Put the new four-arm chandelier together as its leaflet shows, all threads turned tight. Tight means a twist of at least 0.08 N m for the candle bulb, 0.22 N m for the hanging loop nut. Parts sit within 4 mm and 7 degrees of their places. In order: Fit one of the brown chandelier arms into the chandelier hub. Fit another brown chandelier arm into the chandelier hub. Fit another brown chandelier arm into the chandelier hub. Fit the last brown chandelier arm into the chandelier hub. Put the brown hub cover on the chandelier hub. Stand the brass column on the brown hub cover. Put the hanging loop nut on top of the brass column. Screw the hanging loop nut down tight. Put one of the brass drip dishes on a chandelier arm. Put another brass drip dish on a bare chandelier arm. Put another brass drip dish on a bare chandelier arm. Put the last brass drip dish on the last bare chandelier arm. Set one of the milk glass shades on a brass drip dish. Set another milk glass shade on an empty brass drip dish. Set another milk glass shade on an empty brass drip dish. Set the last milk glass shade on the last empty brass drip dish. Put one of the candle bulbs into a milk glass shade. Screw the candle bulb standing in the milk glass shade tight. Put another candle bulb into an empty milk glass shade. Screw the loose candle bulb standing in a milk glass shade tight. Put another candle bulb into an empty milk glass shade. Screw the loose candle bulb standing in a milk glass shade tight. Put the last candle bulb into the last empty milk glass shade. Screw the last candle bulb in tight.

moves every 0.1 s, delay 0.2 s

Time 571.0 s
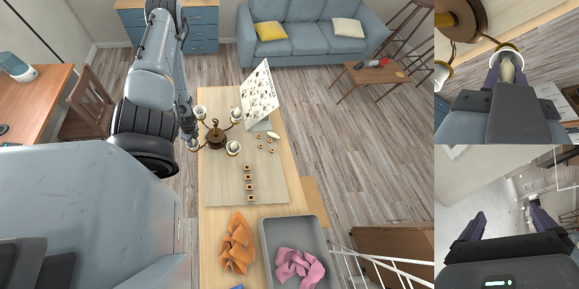C563 R617564145598482504516595526094e510517114 L465710356500600500439500421033e465567377 E585563

L501501500500555500500
L501501501500555500500
L501501501500555500500
L501501501500555500500
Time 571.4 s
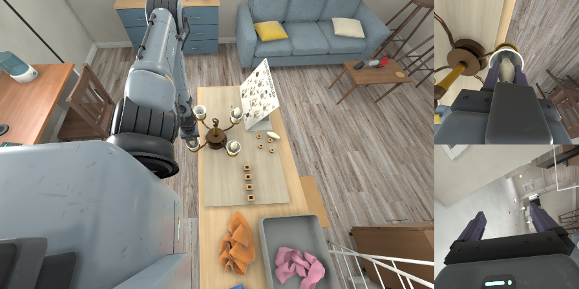C563 R617564145598482504516595526094e510517114 L465710356500600500400500493033e465567377 E585563

L502501501500555500500
L502501501500555500500
L502501501500554499500
L502501501500555499500
